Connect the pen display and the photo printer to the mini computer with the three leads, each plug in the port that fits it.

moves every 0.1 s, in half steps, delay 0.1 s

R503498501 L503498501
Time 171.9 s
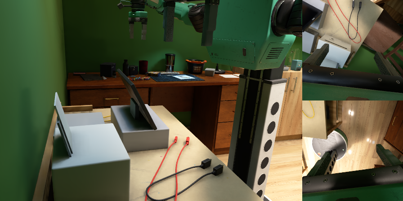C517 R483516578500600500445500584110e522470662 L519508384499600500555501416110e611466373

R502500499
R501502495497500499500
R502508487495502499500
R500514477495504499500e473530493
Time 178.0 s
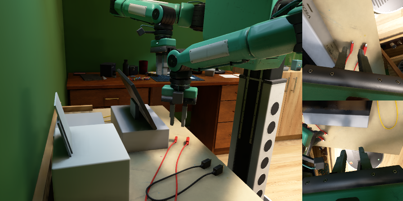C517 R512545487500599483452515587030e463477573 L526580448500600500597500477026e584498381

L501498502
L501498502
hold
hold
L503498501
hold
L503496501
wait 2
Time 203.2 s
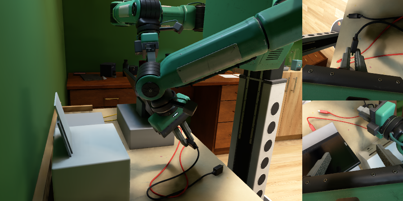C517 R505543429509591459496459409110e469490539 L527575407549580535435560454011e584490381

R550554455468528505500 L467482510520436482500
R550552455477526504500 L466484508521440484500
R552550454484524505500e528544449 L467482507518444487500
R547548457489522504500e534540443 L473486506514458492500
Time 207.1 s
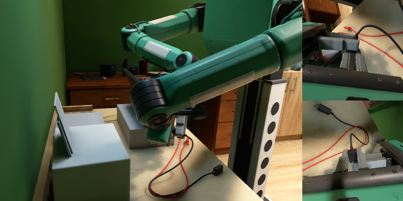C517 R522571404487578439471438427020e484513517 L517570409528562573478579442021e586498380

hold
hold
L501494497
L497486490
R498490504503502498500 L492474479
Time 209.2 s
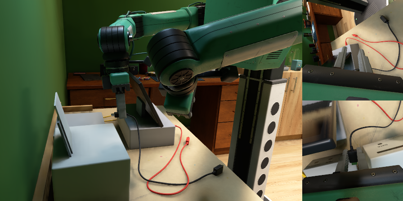C517 R479567424510599498527495404020e480502519 L525546393528562573478578442028e597486375

R486524531506484503500
R492512518504490502500
R498504508
R502500503500500500500
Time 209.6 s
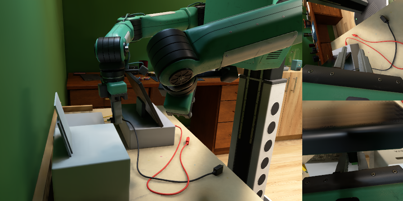C517 R476572430508600503537500407020e479503520 L525546393528562573478578442028e597486375

R502498503
hold
hold
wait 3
R501498502500504500500
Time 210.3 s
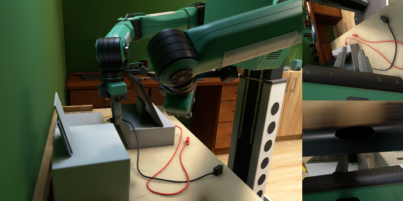C517 R476572430508600503537500407020e479504520 L525546393528562573478578442028e597486375

R503502501500508500500
R504512502500512500500
R504522502498514501500
R503530501498510501500
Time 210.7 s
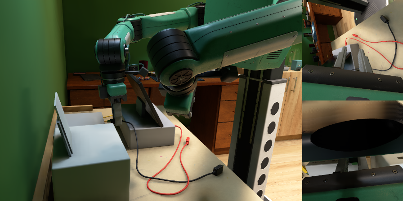C517 R477574430508600503531500405020e480505520 L525546393528562573478578442028e597486375

R501534502
R502538503
R499538503
R498532504
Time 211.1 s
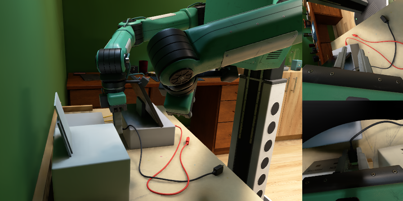C517 R477582429509600502528500404020e481509519 L525546393528562573478578442028e597486375

R499520503
R502506503
hold
hold
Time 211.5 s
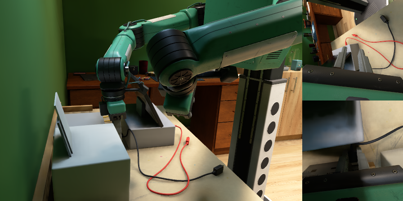C517 R477586429508600502528500404020e482511519 L525546393528562573478578442028e597486375

hold
R494498501
R490498499500502500500
R487498498
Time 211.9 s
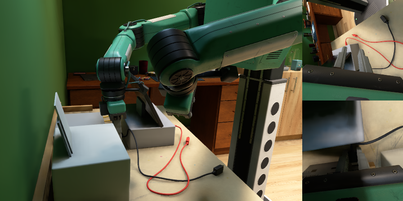C517 R476586429508600502528500404020e482511518 L525546393528562573478578442028e597486375

R487498498
R488498500
hold
hold
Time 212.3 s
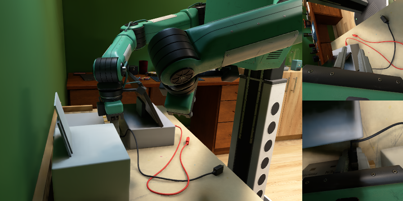C517 R475586429509600503527500404020e483511517 L525546393528562573478578442028e597486375

R486498499
R480498498
R477498497
R473498497
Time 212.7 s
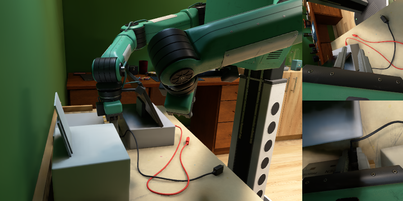C517 R475586429510599503527500404020e484511517 L525546393528562573478578442028e597486375

hold
hold
hold
R491498501
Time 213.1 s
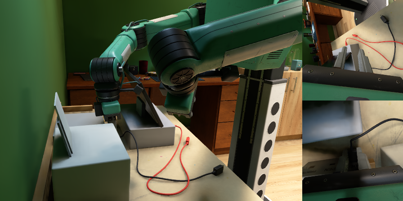C517 R474586428510599503527500404020e484511516 L525546393528562573478578442028e597486375

R500498504
hold
hold
R500498504
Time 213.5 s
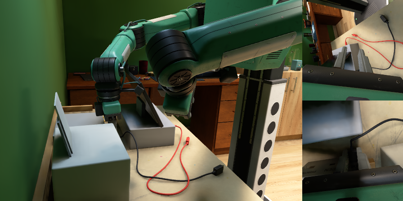C517 R474586428508600502527500404020e483511517 L525546393528562573478579442028e597486375

hold
hold
hold
R499498503500500500513
hold
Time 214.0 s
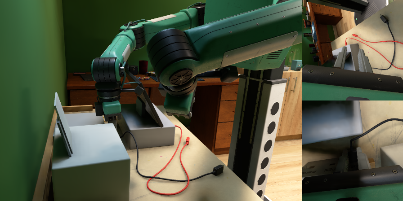C517 R474586428508600502527500404020e483511517 L525546393528562573478578442028e597486375

hold
hold
R501496502 L502496503498500501506
R501488502 L505490504495508503500
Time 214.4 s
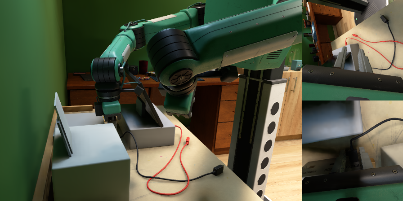C517 R473586428508600502527500404033e483511517 L525546393528562573478578442034e597485375

R501474502 L508482507491518505500
R503452501500496500500 L510468510484530509500e488466507
R510432497500488500500 L514458513480542514500e489450509
R526418485501470502500 L516450512476550518500e493446508
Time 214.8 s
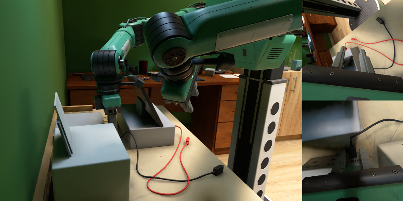C517 R474577427508600503531500405033e482506517 L527540394537572559460570441034e597478375

R543414475502454503495 L517450509475554521500
R556412465503440505500 L513450506478554526500
R561412462501434506500 L510452506480554530500
R569422472499438505500 L507460505483556531500
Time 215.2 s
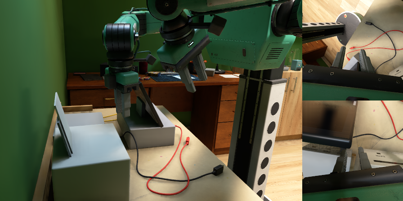C517 R485558420502600506567503426028e486495509 L530530395539587529426549454034e601467376

R576436488498448504500 L503466505486556529500
R586456508498458504500 L499472505491554528500
R591478526496466505500 L496478505495554528500
R587506542494466501500 L497480506498556529500
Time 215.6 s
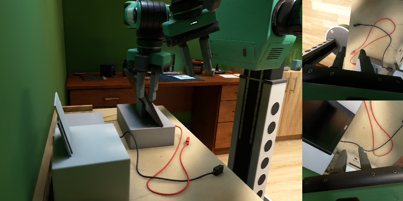C517 R504548420497600504588505453028e486489509 L530524396526596508405527487034e607463375

R578528552496464498500 L494480510501556530500
R573552559498468497500 L492480514503558529500
R567566560497476495500 L490480519506558527500e527504494
R563576561 L491482521509556523500e522506494
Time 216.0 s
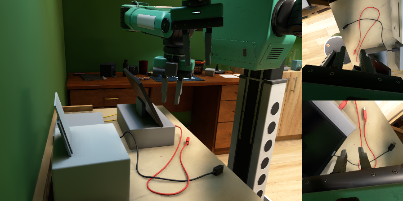C517 R520559431498600500597502475028e482495515 L528520398507600503405506530034e615464373

R560578556 L491482521509550520500e518510494
R558578552501500497500 L496486516509538516500
R555574547 L499490510508524509500
R542556536 L500494507503512505500
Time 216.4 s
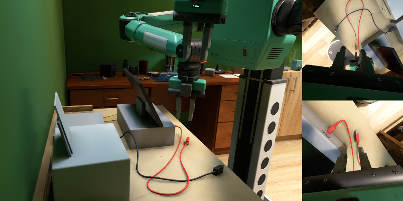C517 R532576442499600500597501476028e481505517 L527517401497600509418492556034e619466372

R526534524499502498500
R512514514
hold
hold
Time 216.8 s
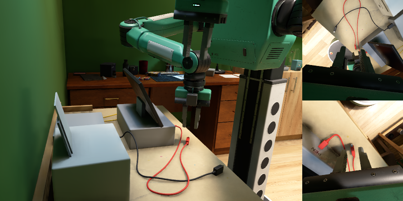C517 R536581445500600500597500475028e482508518 L527517401496600509419492558034e619466372

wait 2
R498506501
R498514501
R498526501
R497534499
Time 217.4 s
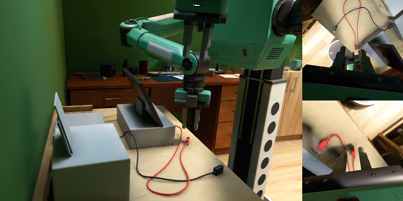C517 R535583445500600500597500475028e482510518 L527517401496600509419492558034e619466372

R498536501
R499532503
R499524503
R501514502
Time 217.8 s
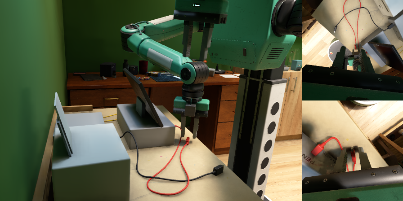C517 R535591445500600500597500475028e483514518 L527517401496600509419492558034e619466372

R501506502
hold
hold
R500498504499500498472
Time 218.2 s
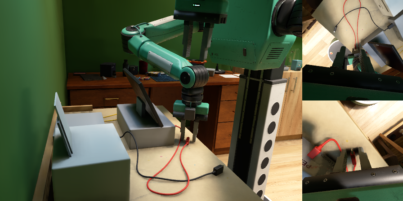C517 R535592444500600500597500475028e484514518 L527517401496600509419492558034e619466372

hold
R501498502500500500500
hold
R501498502
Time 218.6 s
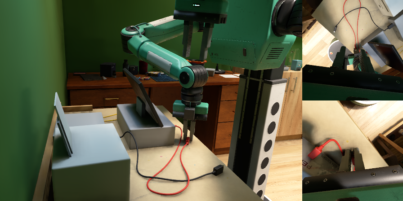C517 R535592444500600500597500475009e484514518 L527517401496600509419492558034e619466372

hold
hold
R499488503 L500504507503504501500
R501478502 L501514509505512504500
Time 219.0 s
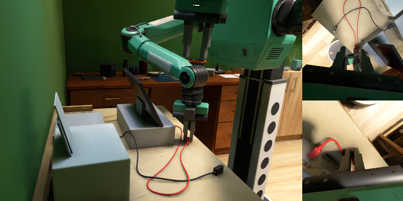C517 R535592445500600500597500475009e483514518 L527518402496599510419491559034e619466372

R499468498500492504500 L500528512509522508500
R497462495499480510500 L501540518511532512500
R495464487498464517500 L500548521515538514500
R491470480498452524500 L501552522517540513500
